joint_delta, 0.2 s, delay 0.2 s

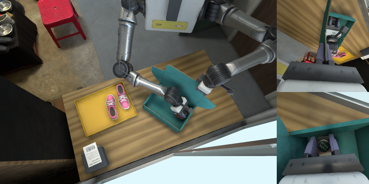R joints 61 8 -75 82 -128 55 12, 572 138 62, 34 57 -75, 86 -51 0, 36. L joints 115 38 -103 100 -65 87 -61, 508 160 310, -5 -8 -100, 86 -51 0, 2. Torso joints 290. Base. Camera 849 -101 1111, -34 -5 -94, -10 99 -2

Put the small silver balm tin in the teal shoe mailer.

R498500499499499499500512 L500500500500500500500498 B500500500
